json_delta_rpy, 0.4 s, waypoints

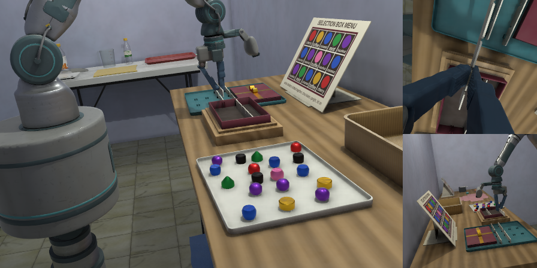R 563 -10 95, 3 0 -100, 94 -34 3, 1. Base. Camera -7 -1086 376, 39 86 -33, 89 -44 -11

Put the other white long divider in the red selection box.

{"arm": {"position": {"x": -40.0, "y": -136.9, "z": -1.4}, "rotation": {"roll": -0.6, "pitch": -0.6, "yaw": 0.0}, "grip": 0.00}, "base": {"forward": 0.0, "left": 0.2, "turn_left": 0.0}}
